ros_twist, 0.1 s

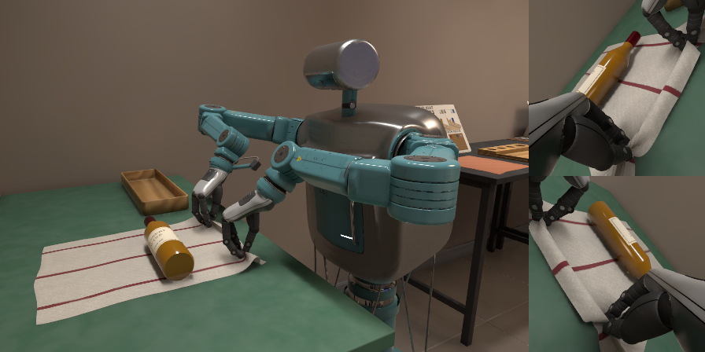R 487 -117 18, 1 1 -100, 95 31 1, 0, tips 15 40 125, 22 51 126, 2 47 126. L 493 83 18, 2 -1 -100, -93 38 -2, 0, tips 15 -38 125, 21 -49 125, 6 -48 126. Base. Camera 817 754 365, -48 -84 -24, -87 50 0

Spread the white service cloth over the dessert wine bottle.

right_twist: {linear: {x: 0.047, y: -0.001, z: 0.075}, angular: {x: 0.00, y: 0.00, z: 0.00}}
right_gripper: {position: 0.001}
right_thumb: {thumb_x: 0.000, thumb_y: 0.000, thumb_z: 0.000}
right_index: {index_x: 0.000, index_y: 0.000, index_z: 0.000}
right_middle: {middle_x: 0.000, middle_y: 0.000, middle_z: 0.000}
left_twist: {linear: {x: 0.060, y: 0.000, z: 0.077}, angular: {x: 0.00, y: 0.00, z: 0.00}}
left_gripper: {position: 0.000}
left_thumb: {thumb_x: 0.000, thumb_y: 0.000, thumb_z: 0.000}
left_index: {index_x: 0.000, index_y: 0.000, index_z: 0.000}
left_middle: {middle_x: 0.000, middle_y: 0.000, middle_z: 0.000}
cmd_vel: {linear: {x: 0.000, y: 0.000}, angular: {z: 0.00}}
